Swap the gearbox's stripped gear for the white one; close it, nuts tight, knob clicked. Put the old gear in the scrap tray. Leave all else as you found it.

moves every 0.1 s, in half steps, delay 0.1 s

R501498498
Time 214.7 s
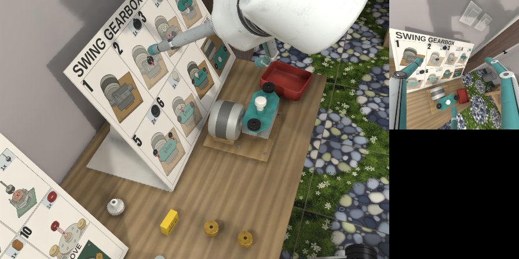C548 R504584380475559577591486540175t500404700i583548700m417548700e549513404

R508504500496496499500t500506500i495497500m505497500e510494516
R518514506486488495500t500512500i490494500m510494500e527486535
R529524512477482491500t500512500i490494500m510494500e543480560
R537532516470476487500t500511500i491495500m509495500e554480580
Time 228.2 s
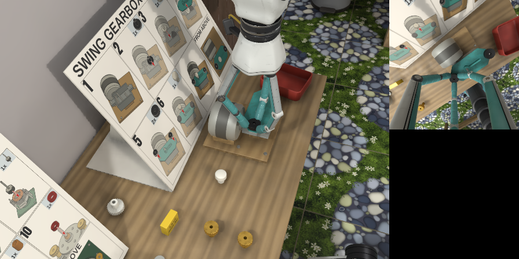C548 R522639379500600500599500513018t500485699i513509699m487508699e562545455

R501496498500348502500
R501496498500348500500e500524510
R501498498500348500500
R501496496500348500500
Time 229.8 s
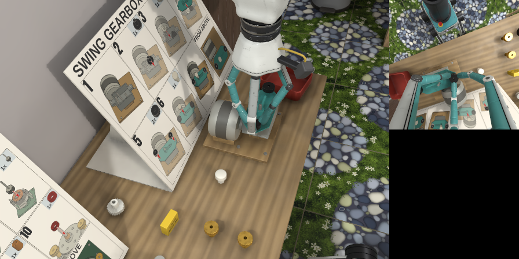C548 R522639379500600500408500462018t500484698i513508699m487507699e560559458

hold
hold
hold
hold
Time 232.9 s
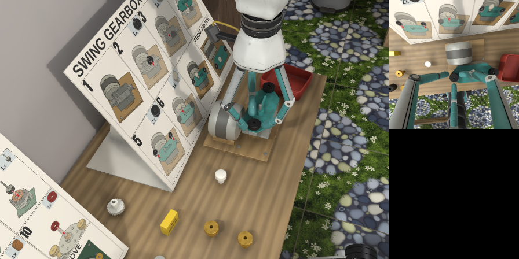C548 R522637379500600500591500542030t500478699i519511700m481511699e562546456

R501498498500644500500
R501498498500644500500
R501498498500644500500e508472490
R501498498500646500500
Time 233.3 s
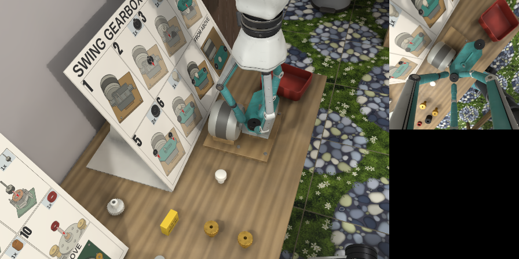C548 R522637379500600500593500463030t500478699i519511700m481511699e563541454

R501498498500646500500
R501498498500642500500e509468488
R501504498500628500500
R501508498500608500500
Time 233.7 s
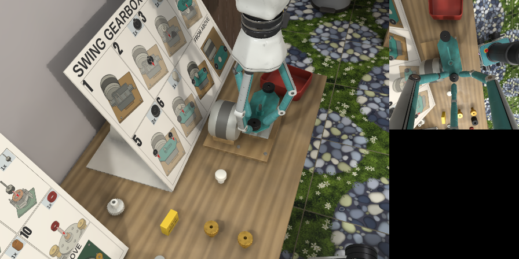C548 R522637379500600500536500407030t500478699i519511700m481511699e564536452

R501506498500572500500
R501504498
hold
hold
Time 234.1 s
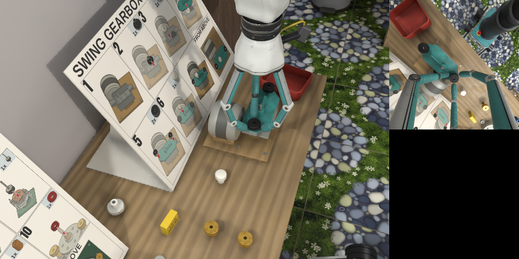C548 R522638379500600500489500401030t500478699i519511700m481511699e564533450

hold
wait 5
Rt500505500i496498500m504498500
R501500496500496500500
Rt500505500i496498500m504498500
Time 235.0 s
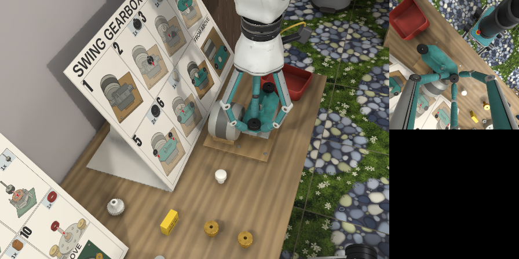C548 R522639379500600500488500401026t500481699i517510700m483510699e564533450

R501498498500494500500t500505500i496498500m504498500
R501498498502490500500t500501500i499500500m504498500
R501498498500482500500t500502499i498499499m502499499
R501498498500462500500t500508497i490493496m510494496
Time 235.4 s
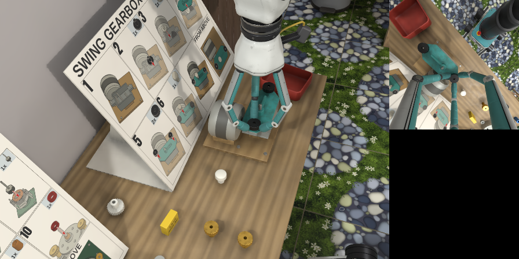C548 R522639379500600500492500400022t500483700i515509700m485509700e564533450

R501498498500438500500t500515495i482489493m517490493
R501498498500404502500t500513496i484489494m516492494
R499498496500376502500m517492494e497528515
R499498496500358500500
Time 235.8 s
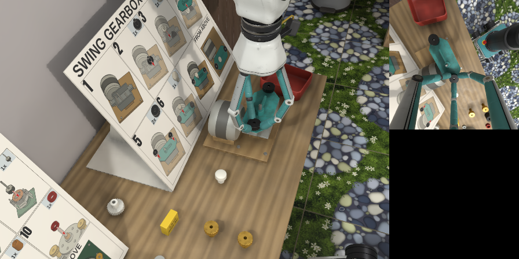C548 R522639379500600500530500405019t500485699i514508699m486508699e563536451

R500496498502352500500t500513495i484490493m517491493
R501498498502348500500t500515495i481488492m519490492e498532519
R501498498500348500500t500516494i479487491m521488491
R501498496500348500500t500517494i478486490m522487490
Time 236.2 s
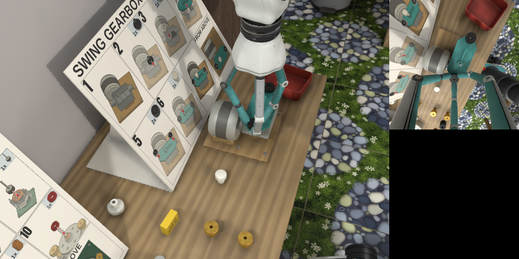C548 R522639379500600500591500458018t500485699i514508699m486508699e562541453

R501496498500348500500e499530513
R501496498500348500500
R503496497500348500500t500516494
R501498498500346500500e501526512
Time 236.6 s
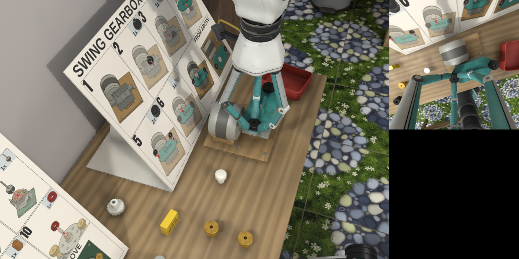C548 R522639379500600500591500542018t500485699i514507699m486508699e562545455

R501498498500346500500
R503496497500346500500
R501496498500348500500e500526508
R501496498500348500500
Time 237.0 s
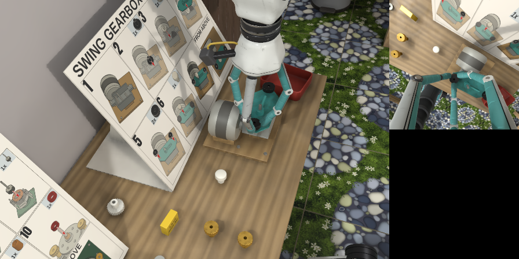C548 R522639379500600500527500596018t500485699i514507699m486508699e561550456

R501496498500348500500
R501498498500348500500e500520510
R501496498500348500500
R501496498500348500500i478489491m523488490
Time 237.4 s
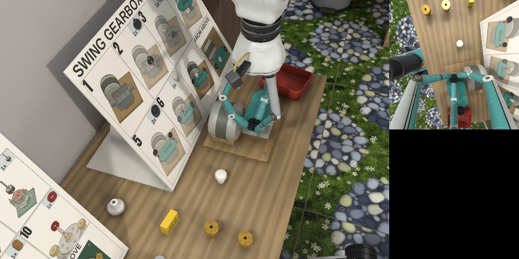C548 R522639379500600500445500583018t500485699i513507699m486507699e560553457

R501498498500350500500e502520508
R502498500500364500500
R501496498500386500500
R501496498500424500500
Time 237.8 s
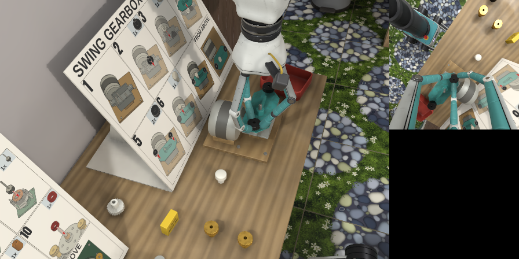C548 R522639379500600500401500517018t500485699i513508699m486507699e560556458

hold
hold
hold
hold
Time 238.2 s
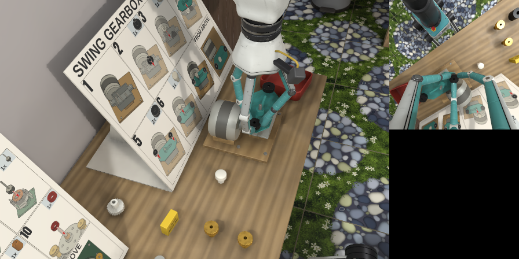C548 R522639379500600500400500492018t500485699i513508699m486507699e560558458

hold
R500496498500504500500t500508498i489494496m512494496
R500496498500514500500t500499500i500500501m500500501
R500492498500538500500i501500500m499500500
R501488498502566500500t500499500i501501500m499501500e507484503
R501490498502600500500t500499499i501501499m498501499e506480499
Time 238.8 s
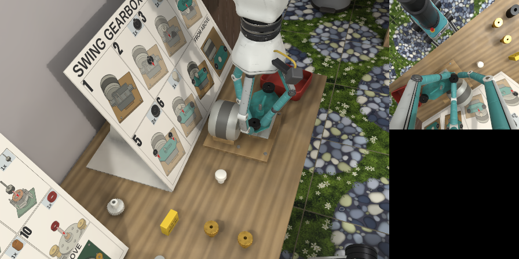C548 R522638379500600500400500500022t500482699i515508700m485508700e560557458

R501492498500626500500t500498499i502501499m498501499e506478501
R501496498500642502500t500498500i502501500m498501500
R503498497500650502500i502501500m498501500
R501498498500652500500t500499501e509482502
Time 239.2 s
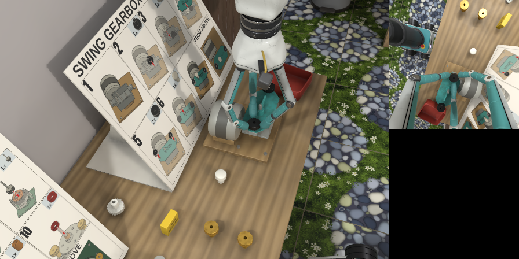C548 R522637379500600500420500559026t500481698i517509699m483509699e560554458

R503496497500652500500t500499500i502501500m499501500
R501496498500652500500t500499500
R501498498500654500500t500499500e508480498
R501498498500654502500
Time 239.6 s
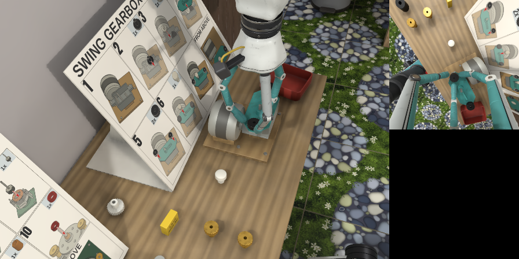C548 R522637379500600500492500600029t500479699i519511699m481510699e561551457

R501498498500654502500
R501498498500652500500e509474496
R501498498500652500500
R500498498500652500500
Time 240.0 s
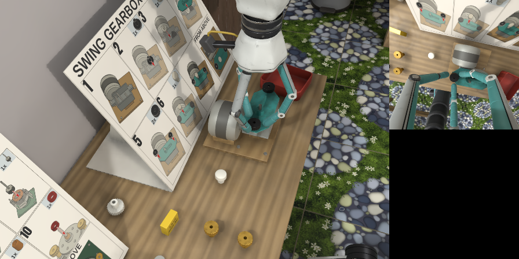C548 R522637379500600500571500570030t500479699i519511699m481510699e562547456

R501498498500654500500
R501498498500654500500e509474494
R501498498500654502500
R501498498500652502500
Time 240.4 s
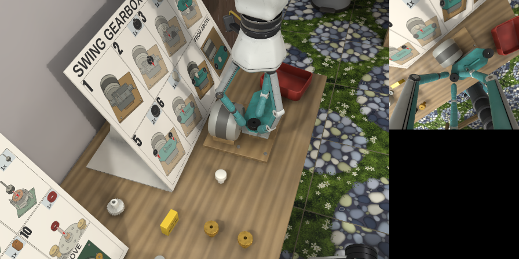C548 R522637379500600500600500491030t500479699i519511699m481510699e563542454

R503498497500652500500e509468488
R501498498500652500500
R501498498500650500500
R501502498500636500500
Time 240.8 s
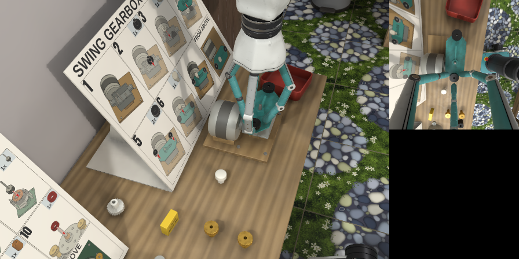C548 R522637379500600500558500419030t500479699i519511699m481510699e564537452

R501508498500614500500e504478489
R501508498500576500500
hold
R501500498500516500500
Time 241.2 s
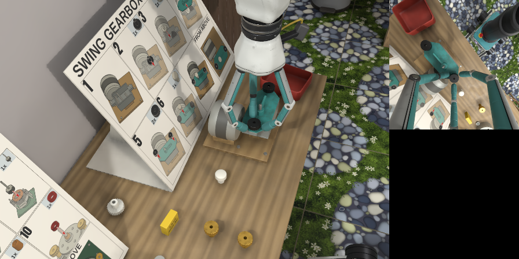C548 R522638379500600500494500400030t500479699i519511699m481510699e564532449

hold
hold
hold
R500498498500498500500t500504500i496498500m504498500
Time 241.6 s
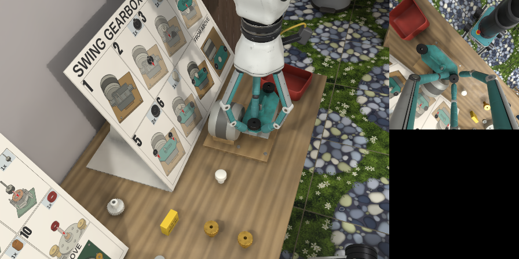C548 R522639379500600500487500401030t500479699i519511699m481510699e564532449

R500498498500496500500
R501498498500494500500t500504500m504498500
R501498498500494500500t500504500i496498500m504498500
R501498498500490500500t500499500m504498500
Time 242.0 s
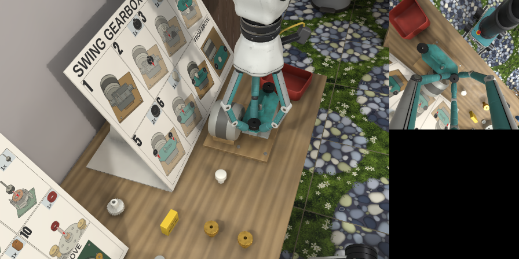C548 R522639379500600500489500401022t500482699i516509699m485508699e564532449

R501498498500482500500t500502499i497498499m503498499
R501498498500462500500t500509497i489493496m512494496
R502498500500438500500t500516495i482489492m519490492
R501498498500404500500t500518494i479486491m522488491
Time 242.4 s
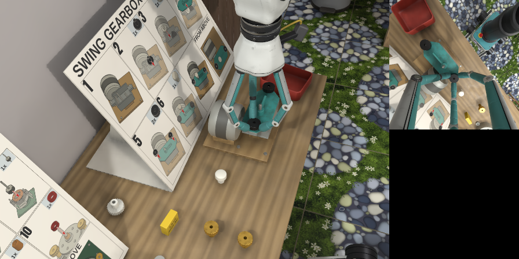C548 R522639379500600500503500400019t500484699i514509699m486507699e564533450

R501498498500378500500t500516494m522488490e498530517
R501496498502360501500i481485491
R501496498500352502500
R501496498500348500500e498532517
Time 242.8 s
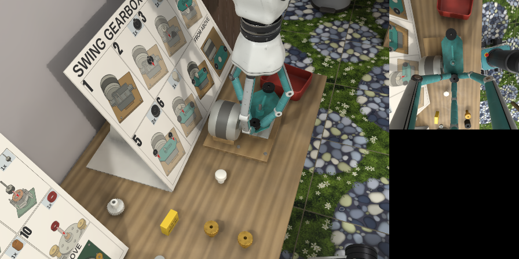C548 R522639379500600500565500424018t500485698i513509699m487508699e563537452

R501498498500348500500
R501496498502348500500
R501496498500348500500e497534515
R500496500500346500500
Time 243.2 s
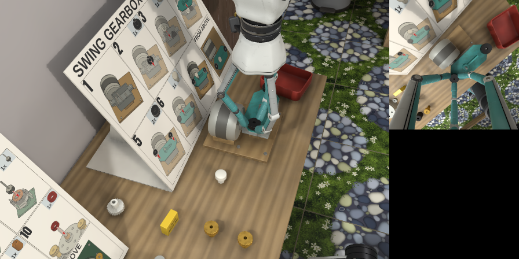C548 R522639379500600500600500500018t500485698i513509699m487508699e562542454

R500496498500346500500e502526516
R500496498500346502500
R500496498500348502500i482484491m521487491
R500496498500348500500e500524510
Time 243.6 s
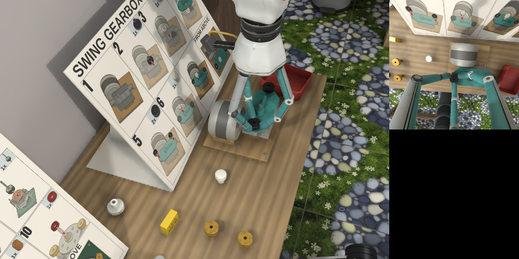C548 R522639379500600500565500576018t500485698i513509699m487508699e561547456

R500496498500348500500
R499496496500348500500
R501496496500348500500e501524512
R501496496500346500500
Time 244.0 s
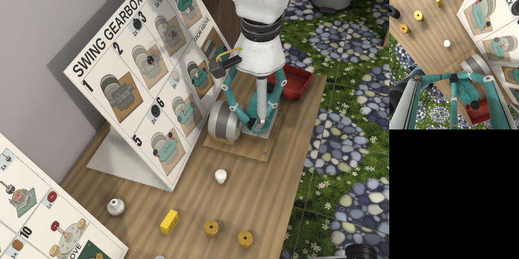C548 R522639379500600500485500599018t500484698i513508699m487507699e561551457

R501496496500346500500e499520506
R501496496500346500500
R501496496500350500500e502520508
R501496496500366500500
